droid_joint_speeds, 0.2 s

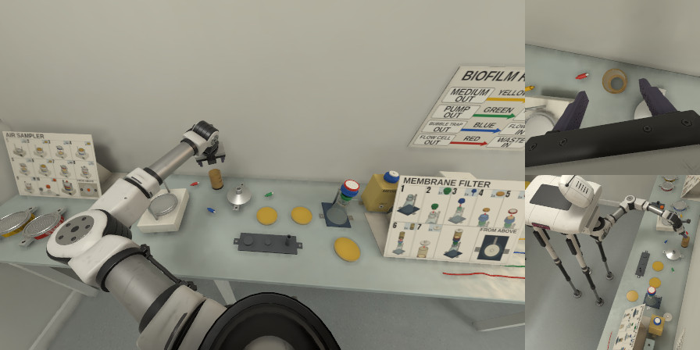R joints -72 91 85 94 112 75 -50, 832 276 180, 46 22 -86, 42 -91 -1, 80. Torso joints 630. Base. Camera 253 7 648, 74 6 -67, 8 -100 0

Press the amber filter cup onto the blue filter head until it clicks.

[0.13, -0.09, 0.09, -0.25, 0.08, -0.13, 0.09, 0.27, 0.000, 0.002, -0.002, 0.00]
